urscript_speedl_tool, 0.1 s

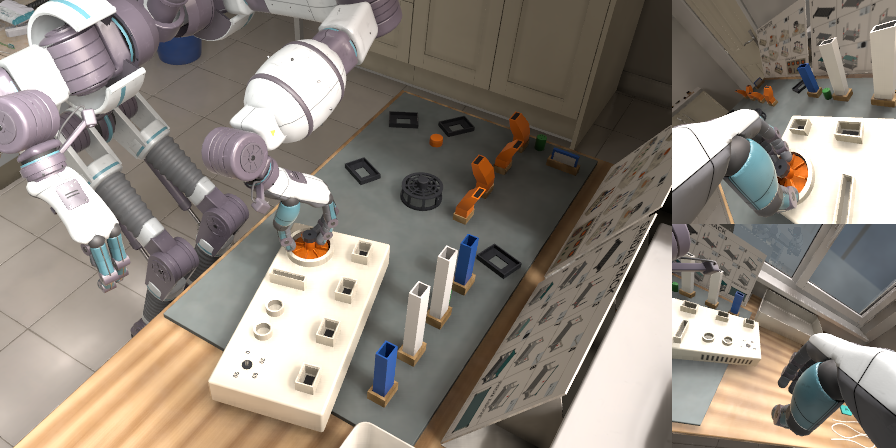R -352 842 810, 0 100 0, 66 0 -75, 28, tips 21 34 153, 29 82 154, 6 83 154. L -44 966 1010, 0 100 1, -89 0 -46, 38, tips 22 -25 153, 34 -83 154, 9 -86 155. Base. Camera 1077, 1 68 73, 100 -1 0

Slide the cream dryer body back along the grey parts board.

speedl(in_tool([0.000, 0.000, 0.000, 0.00, 0.00, 0.00]), a=5) # right
rq_move(195) # right
set_thumb([0.000, 0.000, 0.000]) # right
set_index([0.000, 0.000, 0.000]) # right
set_middle([0.000, 0.000, 0.000]) # right
speedl(in_tool([0.000, 0.000, 0.000, 0.00, 0.00, 0.00]), a=5) # left
rq_move(224) # left
set_thumb([0.001, -0.026, -0.005]) # left
set_index([0.000, 0.009, -0.005]) # left
set_middle([0.000, 0.010, -0.006]) # left
set_base([0.000, 0.000, 0.00])
